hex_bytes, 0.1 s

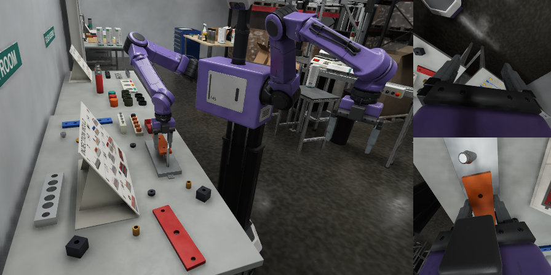R -149 558 1037, 0 100 0, -93 0 -38, 50. L 428 311 675, 0 100 0, 79 0 -62, 94. Base. Camera 635, 3 44 90, 100 -8 0

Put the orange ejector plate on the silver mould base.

80680A81580080080093E800800800800800800000800800800
